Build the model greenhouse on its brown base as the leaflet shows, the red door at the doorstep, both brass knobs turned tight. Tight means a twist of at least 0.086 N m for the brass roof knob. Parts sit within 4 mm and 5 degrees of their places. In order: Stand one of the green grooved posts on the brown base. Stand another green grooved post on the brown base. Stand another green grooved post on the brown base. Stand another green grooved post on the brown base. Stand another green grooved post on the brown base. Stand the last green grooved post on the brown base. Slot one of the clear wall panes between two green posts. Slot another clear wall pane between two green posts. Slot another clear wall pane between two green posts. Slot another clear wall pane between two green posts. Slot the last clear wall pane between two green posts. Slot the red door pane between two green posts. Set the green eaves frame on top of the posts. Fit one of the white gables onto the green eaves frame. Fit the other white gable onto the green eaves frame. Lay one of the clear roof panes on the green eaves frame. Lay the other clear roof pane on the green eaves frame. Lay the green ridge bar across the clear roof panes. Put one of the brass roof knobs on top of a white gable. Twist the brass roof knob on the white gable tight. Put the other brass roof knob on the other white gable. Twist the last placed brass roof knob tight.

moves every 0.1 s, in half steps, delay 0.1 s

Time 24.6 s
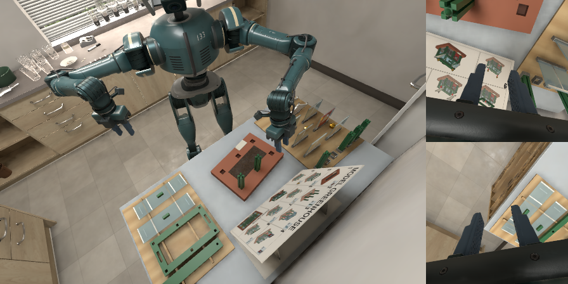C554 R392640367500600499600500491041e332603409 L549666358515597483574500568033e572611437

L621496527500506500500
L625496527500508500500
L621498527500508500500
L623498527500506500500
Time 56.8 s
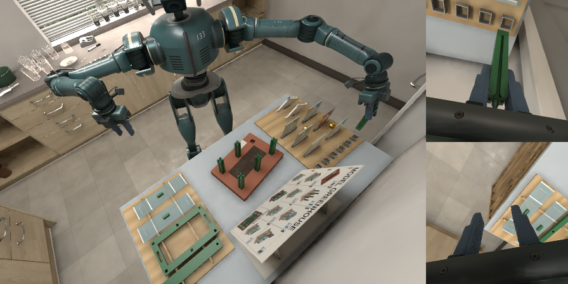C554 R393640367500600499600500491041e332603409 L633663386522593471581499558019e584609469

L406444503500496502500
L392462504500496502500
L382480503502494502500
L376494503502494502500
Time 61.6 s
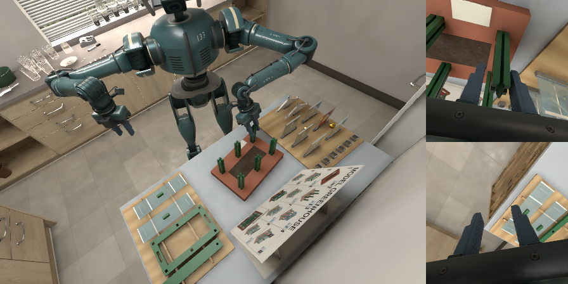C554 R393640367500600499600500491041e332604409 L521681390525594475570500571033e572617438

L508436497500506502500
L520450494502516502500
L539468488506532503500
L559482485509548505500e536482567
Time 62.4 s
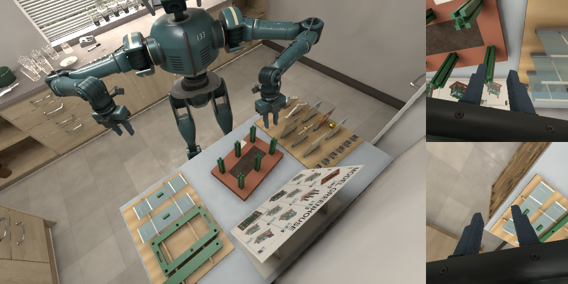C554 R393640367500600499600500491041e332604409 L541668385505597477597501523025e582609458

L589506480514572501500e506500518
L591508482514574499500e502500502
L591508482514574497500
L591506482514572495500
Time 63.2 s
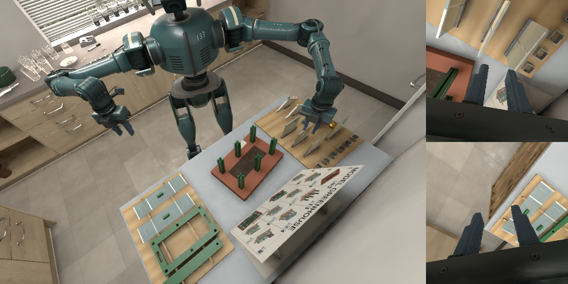C554 R393640367500600499600500491041e332604409 L578672377496600498572501431025e580610453

L551532489505540491500
L530530493501524494500
L512522497500510496500
hold
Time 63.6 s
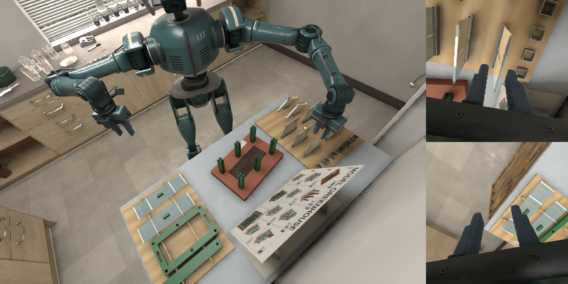C554 R393640367500600499600500491041e332604409 L585678375500600500557500418025e578613449

hold
hold
L500518500e499500494
L500540500
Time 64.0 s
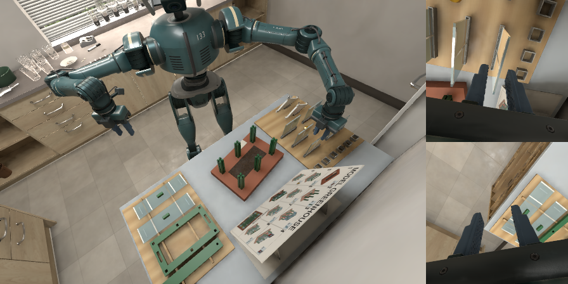C554 R392640367500600499600500491041e332604409 L585680375500600500557500418025e578613449

L500552500
L500556500
L500548500
L500536500500500500474
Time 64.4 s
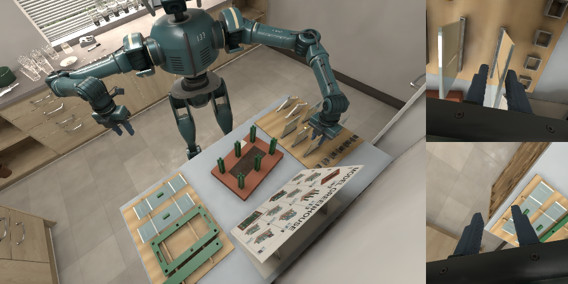C554 R393640367500600499600500491041e332604409 L585691375500600500557500418025e577617447

L500520500
L500510500
hold
hold
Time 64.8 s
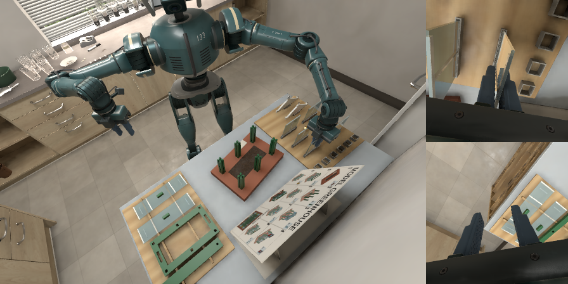C554 R393640367500600499600500491041e332604409 L585694375500600500557500418003e577618447

hold
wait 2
L500484500
L496466498
L481452492500498500500
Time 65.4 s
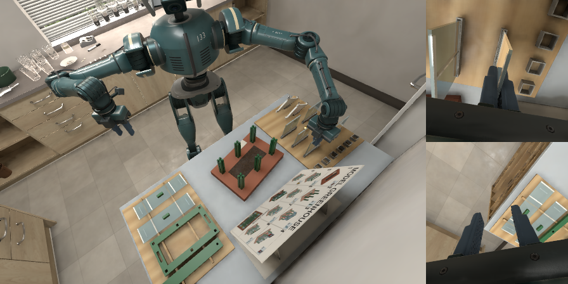C554 R393640367500600499600500491041e332604409 L585692375500600500557500418002e577618447

L462448483
L439444473500496500500e492472479
L421442467500494500500
L408442462500494500500
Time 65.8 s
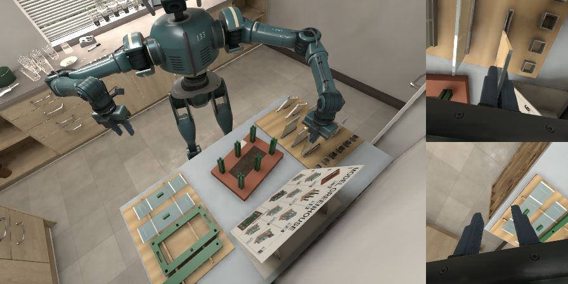C554 R393639367500600499600500491041e332603409 L574679370501600500559500420002e576612444

L406444460500494500500
L402444457500492502500
Re502500500 L398446457500492502500e463474445
L398446457500492500500
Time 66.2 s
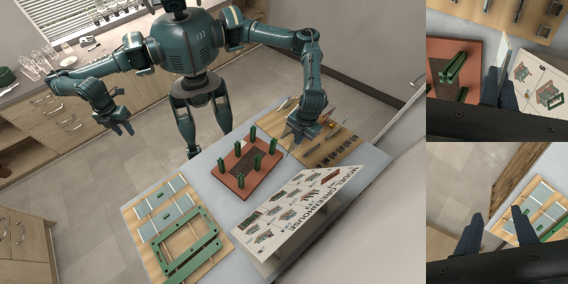C554 R393640367500600499600500491041e332603409 L553667361500600500564500423002e570608434

L400446457500492500500
L398444457500492500500
L400450457500494500500
L400452457500494500500e433476446
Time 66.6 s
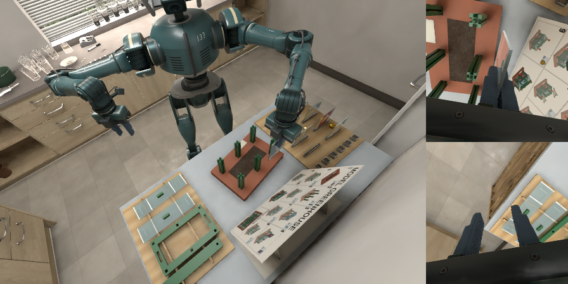C554 R393640367500600499600500491041e332603409 L535657354501600500567500426002e562604426

L402460459500494500500e427476446
L412470464500494500500e430480454
L427486468500494502500
L452502478
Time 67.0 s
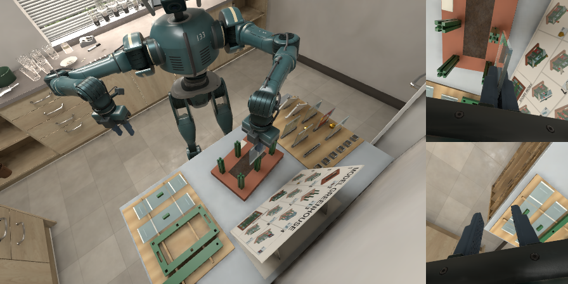C554 R392640367500600499600500491041e332603409 L514650345501600501571500430002e544599413

L473514488498498500500
L489514495
hold
hold
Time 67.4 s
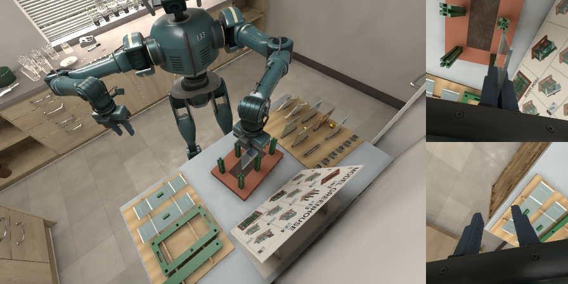C554 R393640367500600499600500491041e332603409 L510652343500600500572500430002e541600411

hold
L500516500
L500532500
L500542500
L500538500500498500500
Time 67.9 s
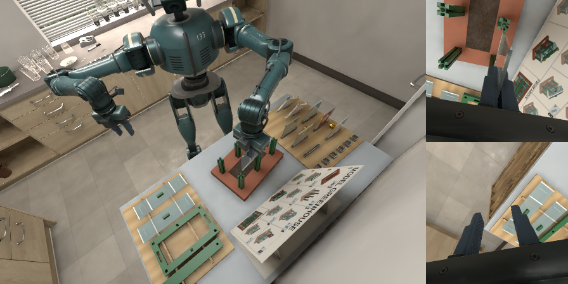C554 R392640367500600499600500491041e332603409 L510655343500600500572500430002e542602411

L502532500
L502524500
L500514500
hold
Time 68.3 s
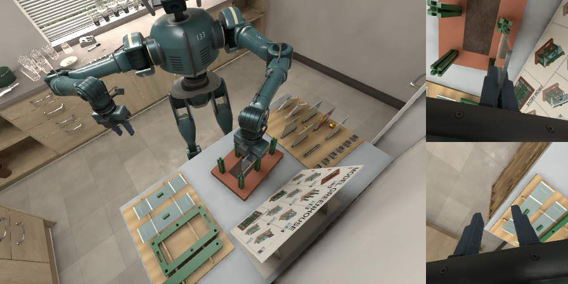C554 R392640367500600499600500491041e332603409 L510662343500600500572500431002e542606411

L500500500
hold
L500502500
L500514500
L500530500
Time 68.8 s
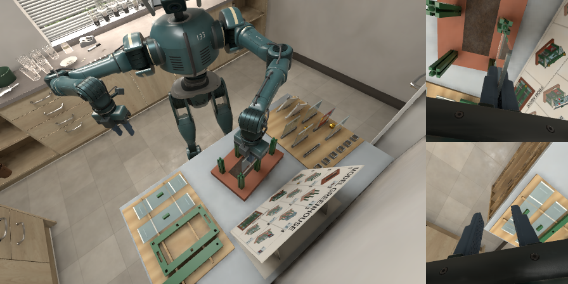C554 R392640367500600499600500491041e332603409 L510664343500600500572500431002e542607411

L500548500e498520498
L500560500e498520498
L500564500
L500564500
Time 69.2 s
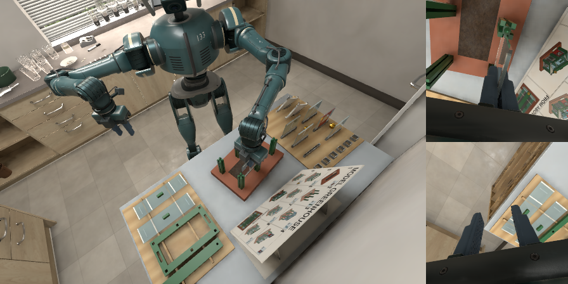C554 R392640367500600499600500491041e332603409 L510674343500600500572500431002e542610411

L500558498
L500554500
L500542500
L500528500
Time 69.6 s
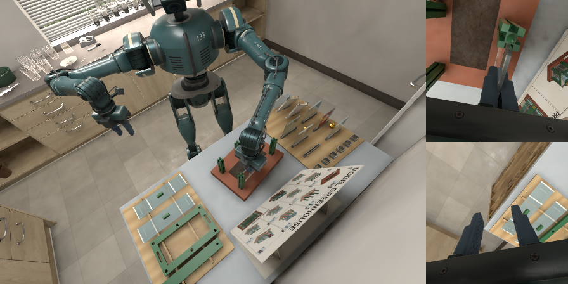C554 R392640367500600499600500491041e332603409 L510686343500600500572500431002e540616411

L500512500
hold
hold
L500502500500500500524
hold
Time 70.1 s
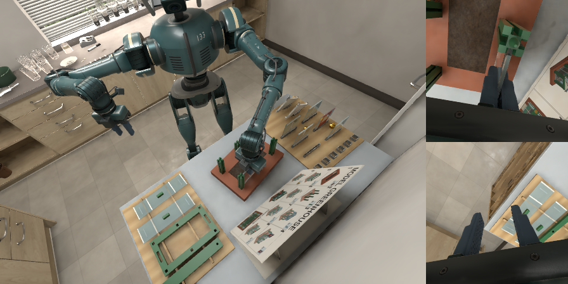C554 R392640367500600499600500491041e332603409 L510688343500600500572500431003e540618411

hold
hold
hold
hold
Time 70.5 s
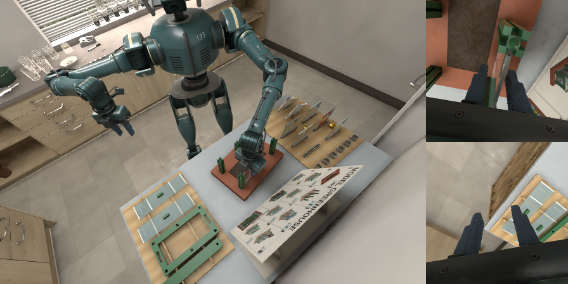C554 R392640367500600499600500491041e332603409 L510688343500600500572500431026e540618411

L500490500
L500472500
L500450500
L500432500
L506428503
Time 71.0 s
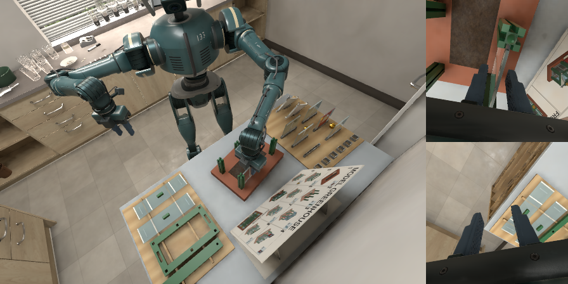C554 R393640367500600499600500491041e332603409 L510681343500600500572500431026e541614411

L517436512500502500500e525462510
Re502506496 L539450527500504500500e543466526
L560464543502506500500e564474540
L579478557502506500500
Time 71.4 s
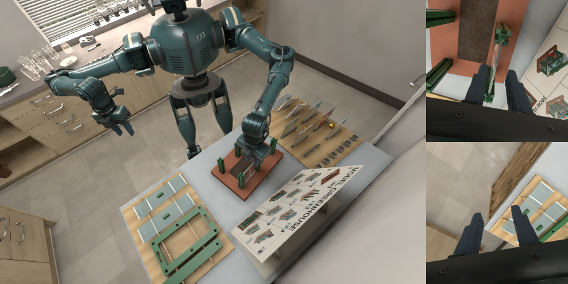C554 R392640367500600499600500491041e332604409 L515669347500600500571499429026e550607416

L588486562500508500500
L592494564500508500500
L595498568502508500500
L595502570502508500500e566496580
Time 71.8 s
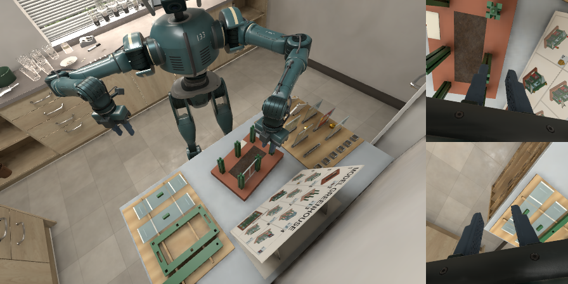C554 R393640367500600499600500491041e332604409 L534666360501600500567499426026e567607430

L597504570500508500500e560498583
L597506568500508500500e552500584
L594508566502508500500e544506582
L592514564502508500500e535506577
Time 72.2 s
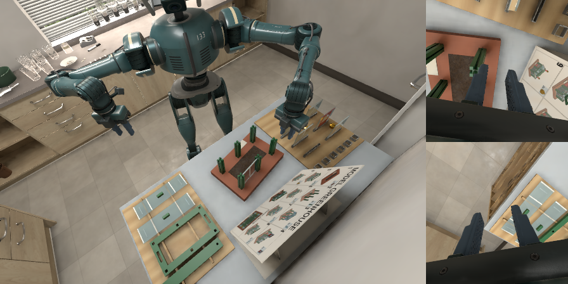C554 R393640367500600499600500491041e332604409 L554667374500600500562500422026e578607448

L586520562500508500500e529504574
L577530555500508500500e522508562
L562538545
L543542530502504500500
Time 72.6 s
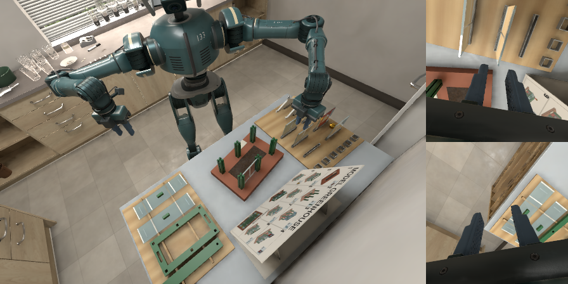C554 R393640367500600499600500491041e332604409 L570671385500600500558500419026e582608459

L524538516
L509526505
hold
hold
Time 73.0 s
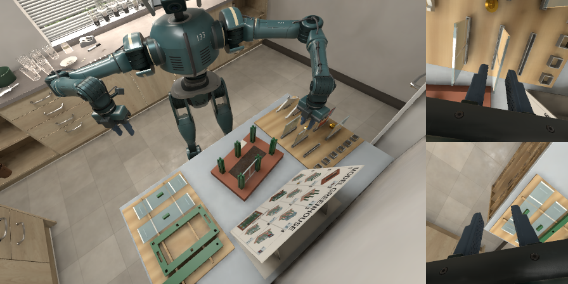C554 R392640367500600499600500491041e332604409 L576678390500600501557501418026e583610463

hold
L500520500
L500540500
L500554500
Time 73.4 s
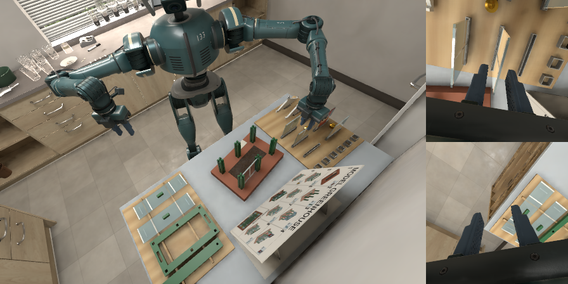C554 R392640367500600499600500491041e332604409 L576681390500600501557500418026e583612462

L500554500
L500548500
L500536500498500500474
L500520500
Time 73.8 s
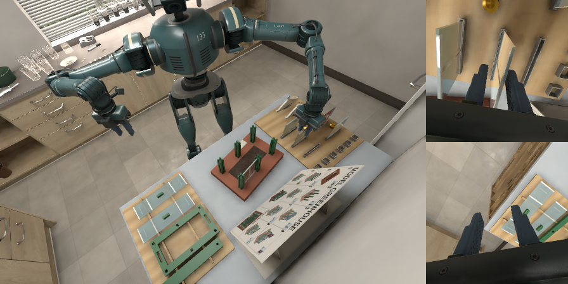C554 R393640367500600499600500491041e332604409 L576691390500600501557501418026e583614461

L500510500
L500502500
hold
hold
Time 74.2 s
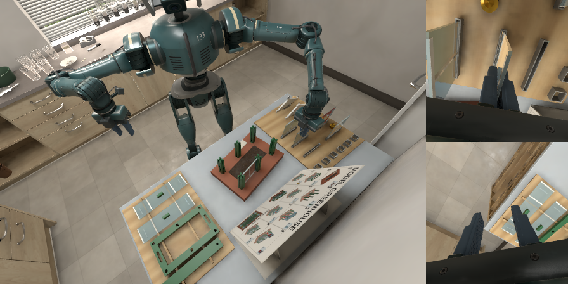C554 R392640367500600499600500491041e332604409 L575694390500600500557500418003e582615461

hold
hold
L500484500
L500464500
L498438498
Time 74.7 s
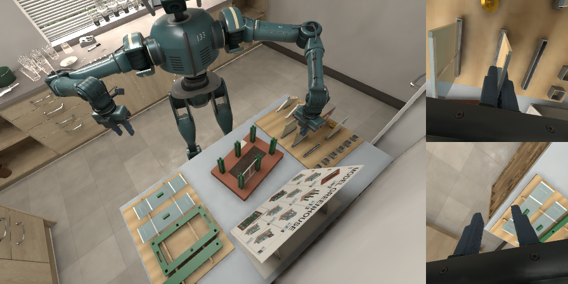C554 R393640367500600499600500491041e332604409 L575690390500600500557500418002e583615462

L496420496
L491410495500498500500e502470502
Re502496500 L485406491e500466496
L472408484500496500500
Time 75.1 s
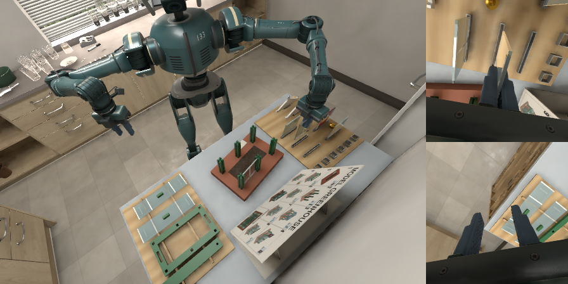C554 R393640367500600499600500491041e332603409 L574672389500600500558499418002e583609463

L458412478502496500500
L441428465502494500500
L424448455500490500500
L409468446500488500500
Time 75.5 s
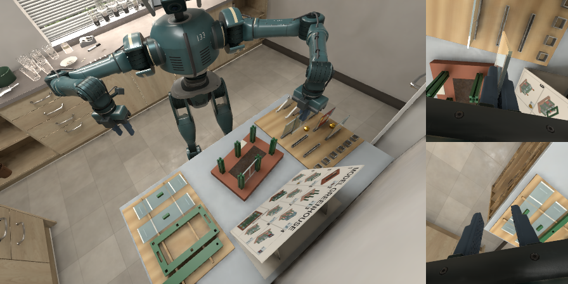C554 R393640367500600499600500491041e332603409 L562657382501600500562500421002e580604454

L400480443500488500500e465482423
L398488443500488500500e459484421
L400488443500488500500e453486422
L413488450500490502500e454492432
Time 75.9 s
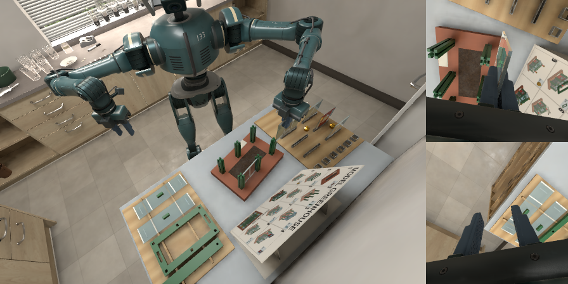C554 R393640367500600499600500491041e332603409 L541654370501600501568500427002e572601438

L430488458498492502500e461492449
L449492470498494500500
L468496481
L485498489500498500500
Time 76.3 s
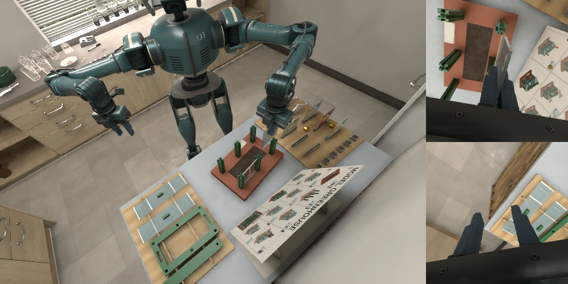C554 R392640367500600499600500491041e332603409 L530652364501600500571500430002e566600430

hold
hold
L500500502
L500502502
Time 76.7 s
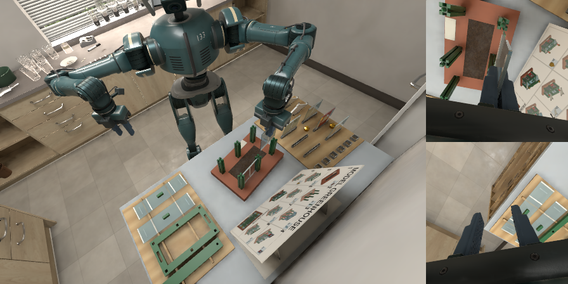C554 R393640367500600499600500491041e332603409 L529652363500600500572500430002e565600429

L500516502
L502532502
L502540502
L500540500
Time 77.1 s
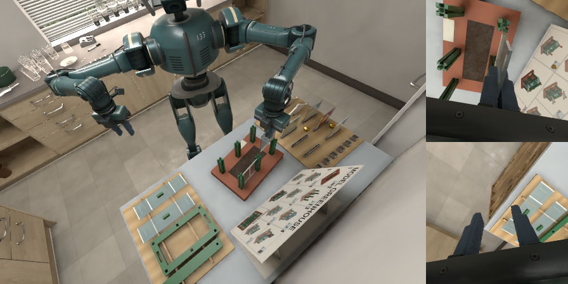C554 R392640367500600499600500491041e332603409 L529656363501600500572500430002e565601429

L500534500
L500526500
L500512500
hold
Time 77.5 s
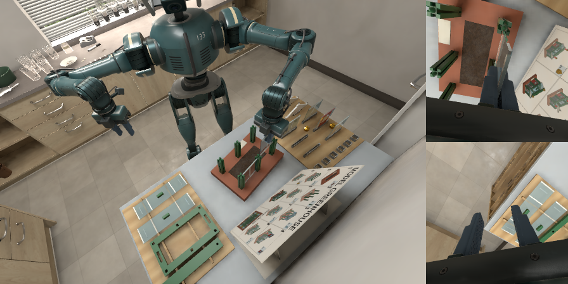C554 R393640367500600499600500491041e332603409 L529663363500600500572500430002e565605429

hold
L500500500
L500502500
L500514500
L500530500
L500548500e500512500
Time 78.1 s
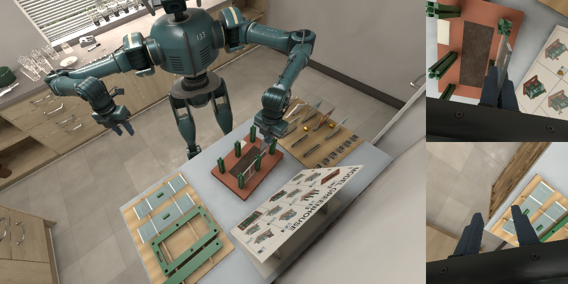C554 R392640367500600499600500491041e332603409 L529666363500600500572500430002e565607429

L500558500
L500564500
L500564500
L500560498
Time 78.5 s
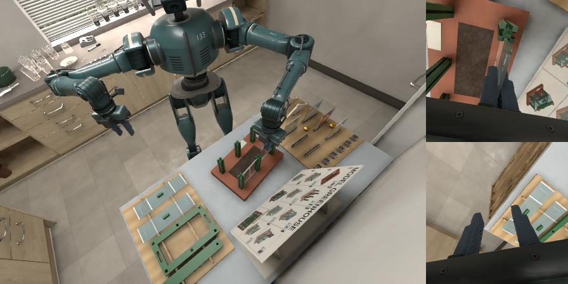C554 R392640367500600499600500491041e332603409 L529677363500600500572500430002e565610428

L500554500
L500542500498500500500
L500526500
L500512500
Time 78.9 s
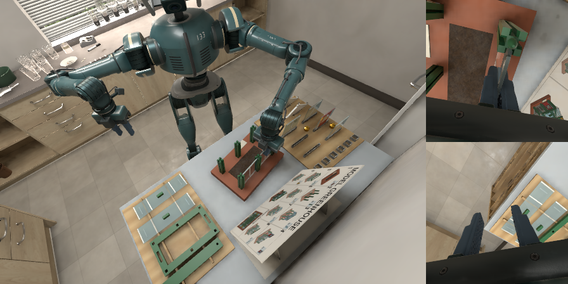C554 R393640367500600499600500491041e332603409 L529688363500600500572500430002e564616428

hold
hold
L500502500500500500524
hold
hold
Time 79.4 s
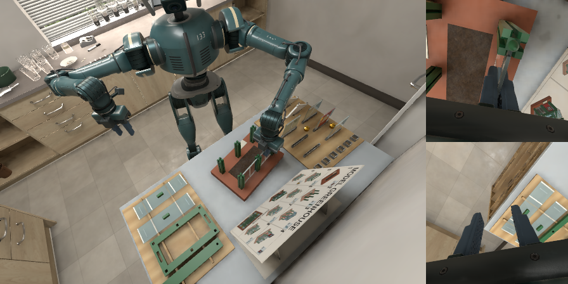C554 R392640367500600499600500491041e332603409 L529688363500600500572500430008e564616428

hold
hold
hold
L500488500
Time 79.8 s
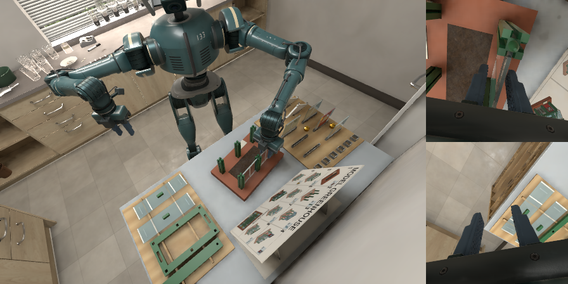C554 R392640367500600499600500491041e332603409 L529688363500600500572500430026e564616428

L500470500
L500446500
L500424500e506460503
L509420509
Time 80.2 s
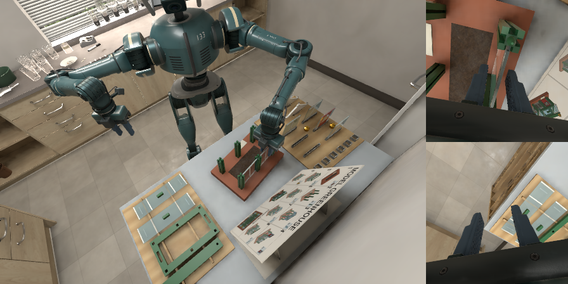C554 R393640367500600499600500491041e332603409 L529682363500600500572500430026e565614428

L522432524500502500500
L540456545500506500500
L558482565502510500500
L572502582502512500500
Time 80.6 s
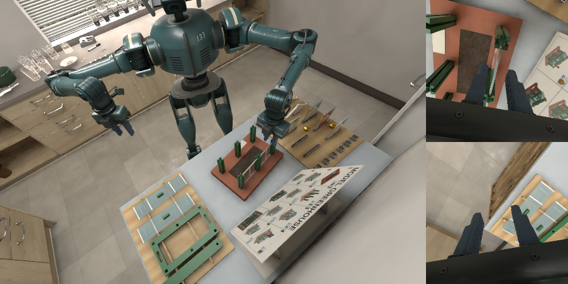C554 R392640367500600499600500491041e332604409 L535668370500600499570499428026e572607438

L578518587502512500500
L580528589500512500500e545508602
L578534589500512500500e538506605
L574534586502512500500
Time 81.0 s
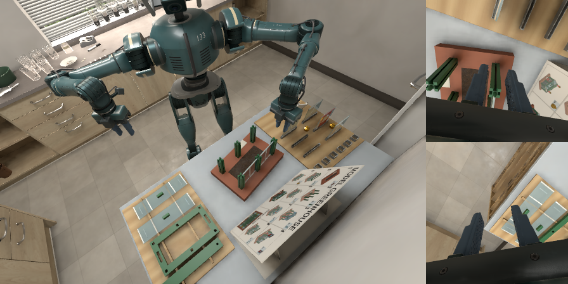C554 R393640367500600499600500491041e332603409 L551672388500600499563499422026e582609460

L565532574502510500500
L551526558502508500500
L536518541500506500500
L520510524
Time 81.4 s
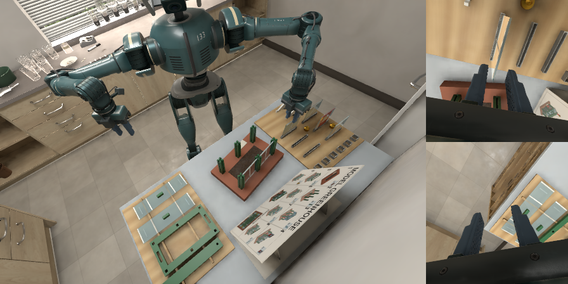C554 R393640367500600499600500491041e332603409 L564678402500600500557500418026e585610474

hold
hold
hold
hold
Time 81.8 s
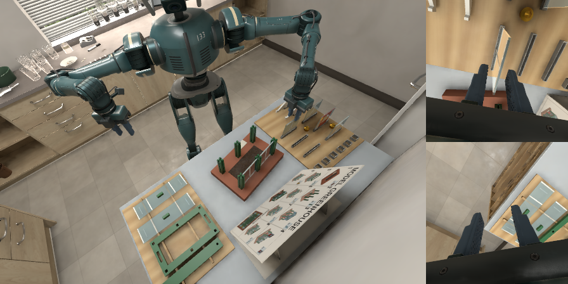C554 R392640367500600499600500491041e332603409 L565678404500600500557500418026e585610476

L500520500
L500540500
L500554500
L500554498
